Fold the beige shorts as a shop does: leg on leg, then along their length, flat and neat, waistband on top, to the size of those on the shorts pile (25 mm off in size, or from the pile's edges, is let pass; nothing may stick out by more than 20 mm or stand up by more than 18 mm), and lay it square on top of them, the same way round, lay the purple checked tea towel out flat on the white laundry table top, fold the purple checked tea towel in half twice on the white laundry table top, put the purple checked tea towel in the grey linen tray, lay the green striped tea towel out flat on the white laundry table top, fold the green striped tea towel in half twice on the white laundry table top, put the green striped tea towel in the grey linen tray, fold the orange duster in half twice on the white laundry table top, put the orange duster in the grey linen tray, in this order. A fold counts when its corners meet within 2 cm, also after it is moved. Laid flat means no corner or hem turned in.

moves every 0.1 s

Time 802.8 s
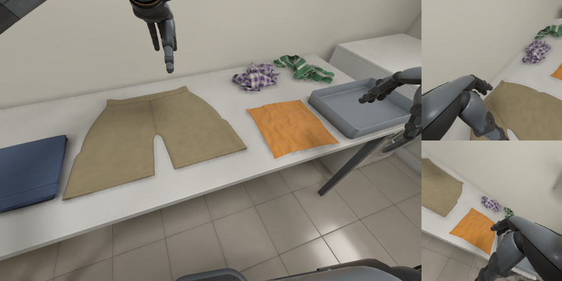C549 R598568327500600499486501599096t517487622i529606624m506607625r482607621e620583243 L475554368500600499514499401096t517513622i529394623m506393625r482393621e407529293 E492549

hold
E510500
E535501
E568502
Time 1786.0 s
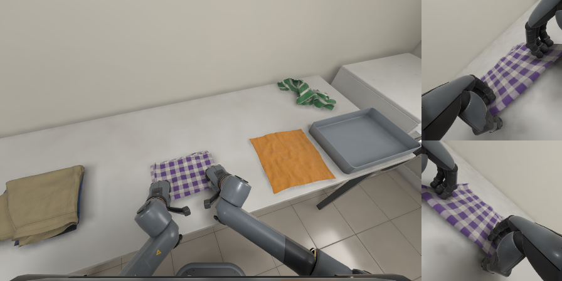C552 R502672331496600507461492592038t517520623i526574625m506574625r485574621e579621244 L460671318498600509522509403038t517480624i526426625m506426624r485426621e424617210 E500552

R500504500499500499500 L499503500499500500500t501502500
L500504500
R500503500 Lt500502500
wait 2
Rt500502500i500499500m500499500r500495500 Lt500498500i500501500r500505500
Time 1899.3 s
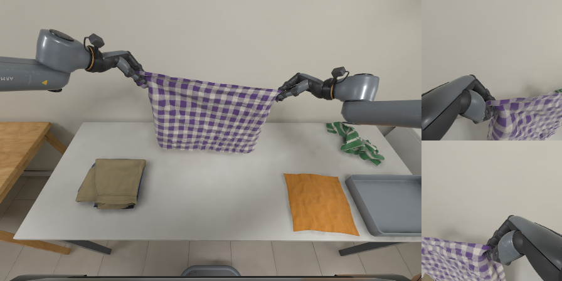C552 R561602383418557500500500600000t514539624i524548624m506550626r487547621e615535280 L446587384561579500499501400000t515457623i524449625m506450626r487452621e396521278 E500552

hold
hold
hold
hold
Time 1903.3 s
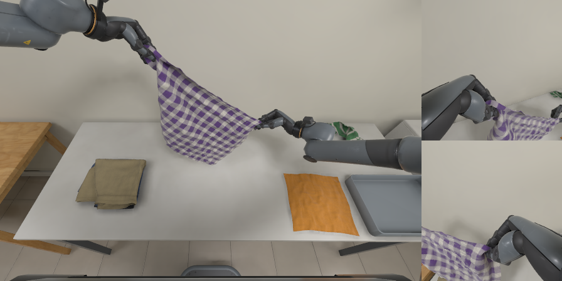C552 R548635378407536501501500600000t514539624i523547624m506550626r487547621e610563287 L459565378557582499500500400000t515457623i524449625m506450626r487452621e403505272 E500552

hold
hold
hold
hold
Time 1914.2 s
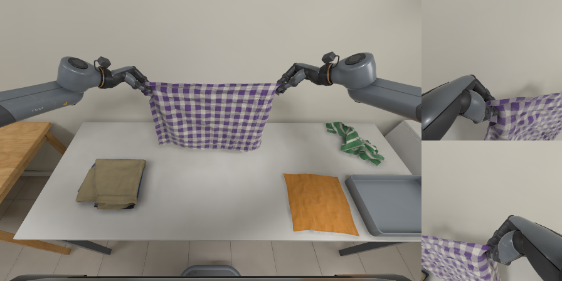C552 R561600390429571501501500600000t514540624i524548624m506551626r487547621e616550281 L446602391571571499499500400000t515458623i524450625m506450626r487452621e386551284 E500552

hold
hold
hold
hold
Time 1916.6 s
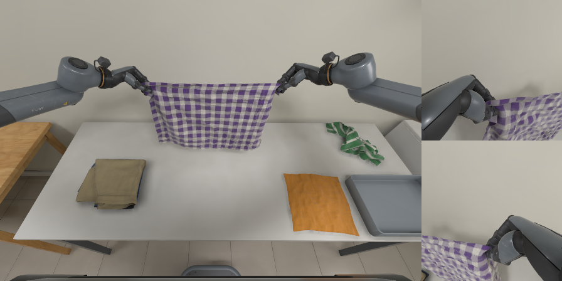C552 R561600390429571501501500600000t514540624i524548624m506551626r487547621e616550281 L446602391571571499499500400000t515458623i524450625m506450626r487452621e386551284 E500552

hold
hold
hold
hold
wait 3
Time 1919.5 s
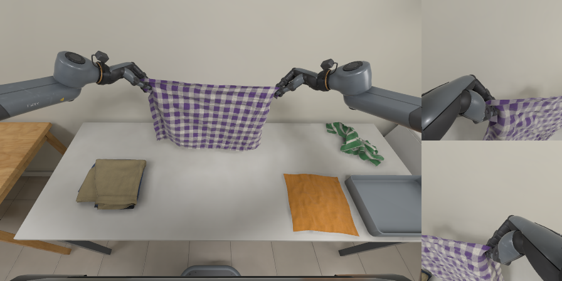C552 R561605390426567500501500600000t514540624i524548624m506551626r487547621e616555281 L446597391571571500499500400000t515458623i524450625m506450626r487452621e386546284 E500552

R497526497500500509500 L505470497e501474497
R495523498500500508500 L506469498e503473498
R494523498500500508500 L507471497e504473498
R492523497500500508500 L508472497e504476497
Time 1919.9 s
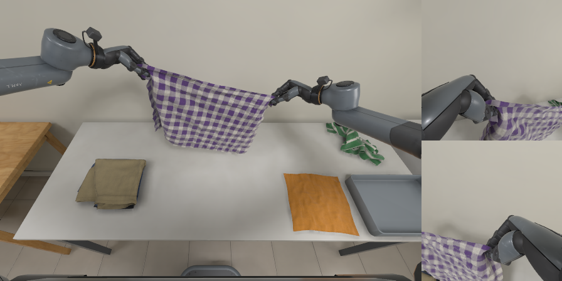C552 R558614389418557500500500600000t514540624i524547624m506551626r487547621e614566280 L449583390571571500499500400000t515458623i524450625m506450626r487452621e386533283 E500552

R491522497500500508500 L509472497e505476497
R491520497500500508500 L509473497e506476497
R491521497500501508500 L510473497e507478498
R490520498500501508500 L512474497e507480498
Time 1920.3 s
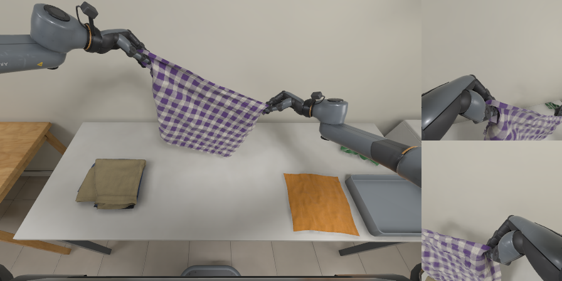C552 R554624388411546500500500600000t514539624i523547624m506551626r487547621e610576280 L453571388571571500499500400000t515458623i524450625m506450626r487452621e389523281 E500552

R488518498500500508500 L514475497e508480498
R484518497500500508500 L515475498e511477499
R482518497500500508500 L518476498e513476499
R482517497500500507500 L520477497e513477499
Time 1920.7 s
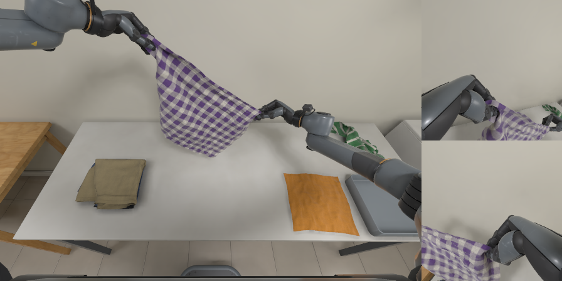C552 R548631387406535500500500600000t514540624i523547624m506551627r487547621e605586280 L460560387571571499499500400000t515458623i524450625m506450626r487452621e394513281 E500552

R482514497500500507500 L519480496e513479499
R484512497500501506500 L516482497e512481498
R488509498500501504500 L513487498e510487499
R490505499500500503500 L509491498e507491499
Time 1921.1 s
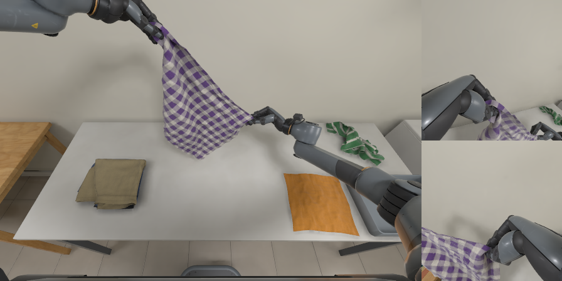C552 R541637386404527501501500600000t514540624i523547624m506551627r487547621e599592280 L467553386571571499499500400000t515458623i524450625m506450626r487452621e399506280 E500552

L504496499e503495499
R499501499
hold
R500500500
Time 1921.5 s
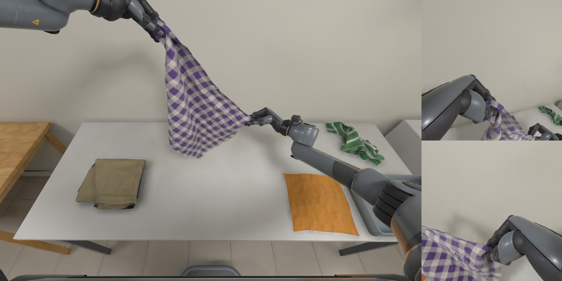C552 R539637385403526500501500600000t514540624i523547624m506551627r487547621e599593280 L468552386571571499499500400000t515458623i524450625m506450626r487452621e400504280 E500552

hold
hold
L501499500
hold
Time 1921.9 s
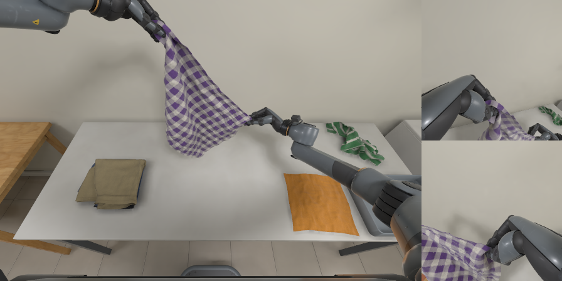C552 R539637385403526500501500600000t514540624i523547624m506551627r487547621e598593280 L468552386570571499499500400000t515458623i524450625m506450626r487452621e400504280 E500552

hold
hold
hold
hold
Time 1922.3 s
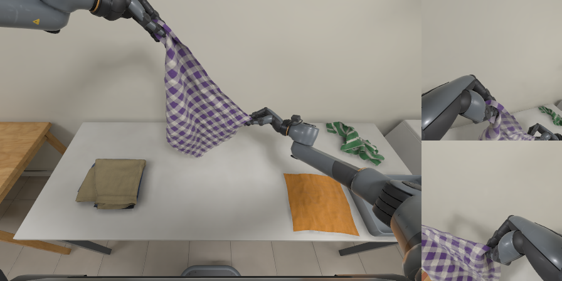C552 R539637385403526500501500600000t514540624i523547624m506551627r487547621e599593280 L468552386571571499499500400000t515458623i524450625m506450626r487452621e400504280 E500552

hold
hold
hold
hold
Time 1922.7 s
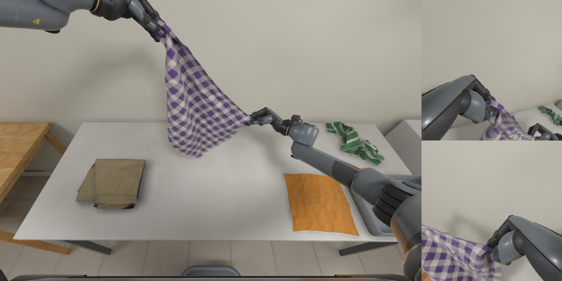C552 R539637385403526500501500600000t514540624i523547624m506551627r487547621e599593280 L468552386570571499499500400000t515458623i524450625m506450626r487452621e400504280 E500552

hold
hold
hold
hold
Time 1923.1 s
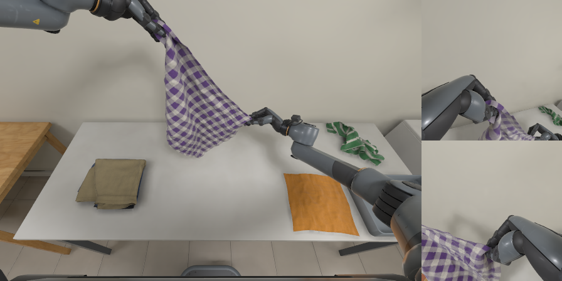C552 R539637385403526500501500600000t514540624i523547624m506551627r487547621e599593280 L468552386570571499499500400000t515458623i524450625m506450626r487452621e400504280 E500552

hold
hold
hold
hold
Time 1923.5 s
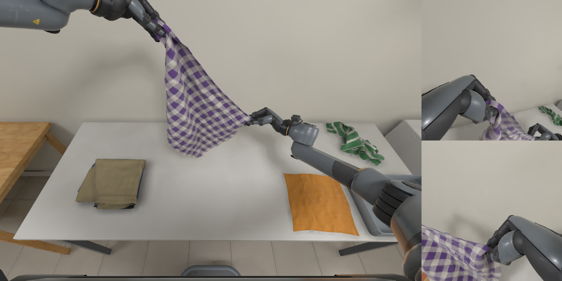C552 R539637385403526500501500600000t514540624i523547624m506551627r487547621e599593280 L468552386570571499499500400000t515458623i524450625m506450626r487452621e400504280 E500552

hold
hold
hold
hold
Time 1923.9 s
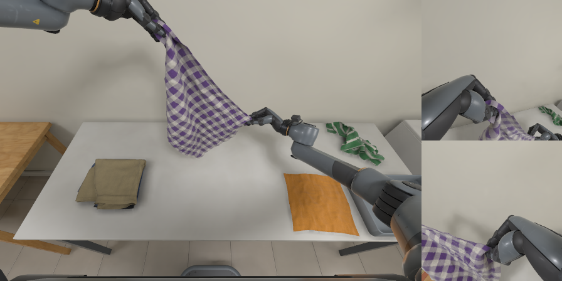C552 R539637385403526500501500600000t514540624i523547624m506551627r487547621e599593280 L468552386570571499499500400000t515458623i524450625m506450626r487452621e400504280 E500552

hold
R504496500500500499500 L496504500
R509492500500500497500 L491509500
R514489501500500495500 L485514500
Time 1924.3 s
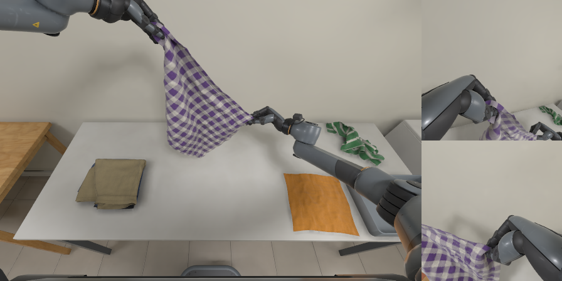C552 R541636386404528501501500600000t514540624i523547624m506551627r487547621e600591280 L466554386570571499499500400000t515458623i524450625m506450626r487452621e399506280 E500552

R516486501500500494500 L481518501
R517484501501500493500 L480520502500500499500
R516484502501500493500 L482520502
R515484502500499494500 L484521502
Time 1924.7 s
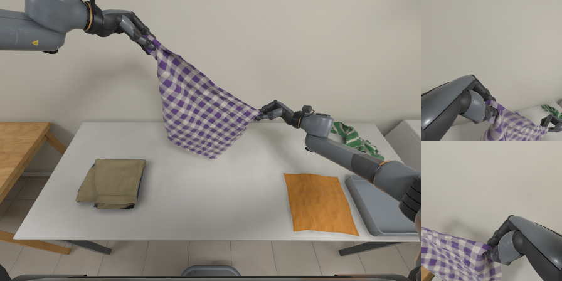C552 R549630386407538501501500600000t514540624i523547624m506551627r487547621e607584279 L459562387571570499499500400000t515458623i524450625m506450626r487452621e395511280 E500552

R514484503500499494500 L485521503
R512485503500500493500 L487522503
R510485503500500493500 L490522503
R509485503500500494500 L491522503
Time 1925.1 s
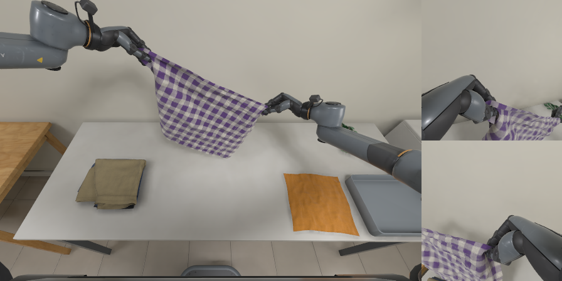C552 R554623388412547501500500600000t514540624i524547624m506551627r487547621e611576280 L453572388571570499499500400000t515458623i524450625m506450626r487452621e392517282 E500552

R508485503500500494500 L491523503
R507485504500500494500 L492523504
R506485504500500494500 L493524504
R506485504500500493500 L494524504
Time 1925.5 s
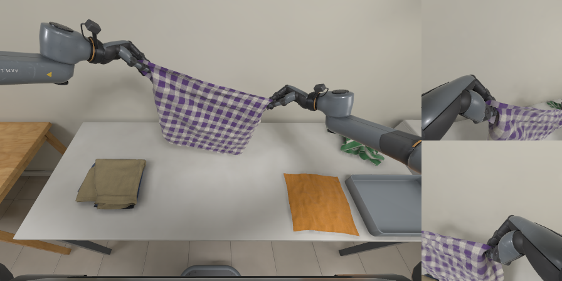C552 R558617389416555501501500600000t514540624i524547624m506551626r487547621e613569281 L449582390571570499499500400000t515458623i524450625m506450626r487452621e391524284 E500552

R506485505500500493500 L494524505
R505486505500500494500 L494525505
R505486506500500494500 L495526505
R503485506500500494500 L495526506
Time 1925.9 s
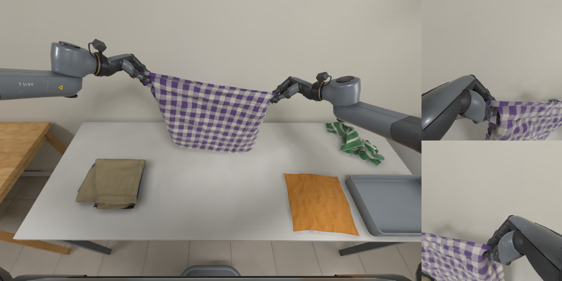C552 R560611392422563501501499600000t514540624i524548624m506551626r487547621e613561283 L447593393571570499499500400000t515458623i524450625m506450626r487452621e391531287 E500552

R503485506500500494500 L496525506
R502487505500499494500 L498524505
R501489505500499495500 L498521505
R501492504500500497500 L499516504
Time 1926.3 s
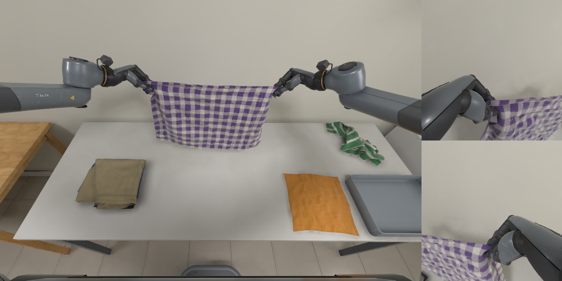C552 R561606394428569500500499600000t514540624i524548624m506551626r487547621e613555285 L446604395571570499499500400000t515458623i524450625m506450626r487452621e392538291 E500552

R501494502500500498500 L500510502
L500505501
R500498500500500499500
hold
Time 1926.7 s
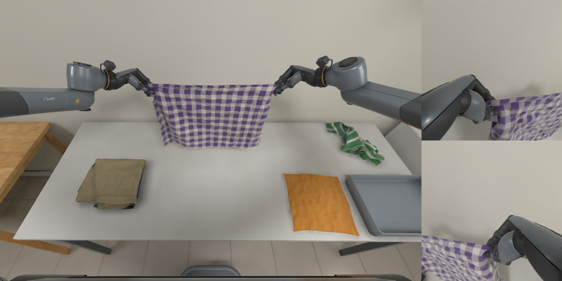C552 R561605395429571500500500600000t514540624i524548624m506551626r487547621e612554285 L446607396571570500499500400000t515458623i524450625m506450626r487452621e392540292 E500552

hold
hold
hold
hold
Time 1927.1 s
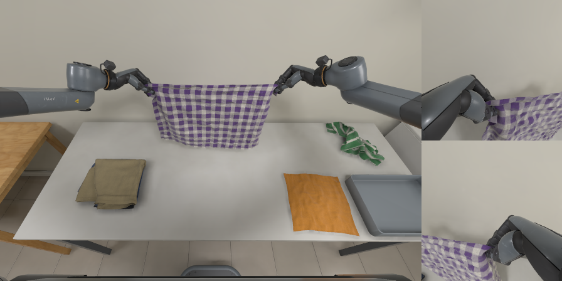C552 R561605395429571500500500600000t514540624i524548624m506551626r487547621e612554285 L446607396571570500499500400000t515458623i524450625m506450626r487452621e392540292 E500552

L499499499
hold
L499500500
hold
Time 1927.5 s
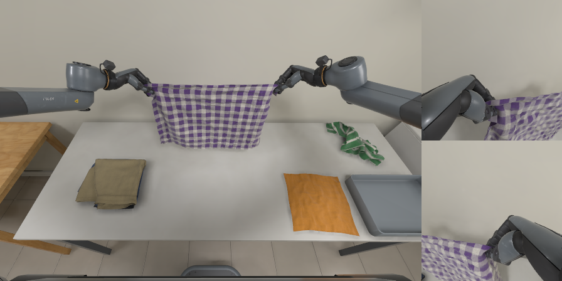C552 R561605395429571500500500600000t514540624i524548624m506551626r487547621e612554286 L446607396571570500499500400000t515458623i524450625m506450626r487452621e392540292 E500552

hold
hold
hold
hold
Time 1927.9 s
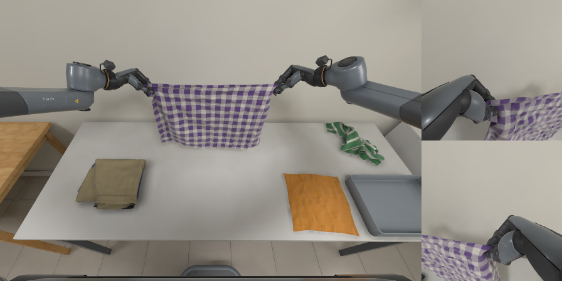C552 R561605395429571500500500600000t514540624i524548624m506551626r487547621e612554285 L446607396571570500499500400000t515458623i524450625m506450626r487452621e392540292 E500552

hold
hold
hold
hold
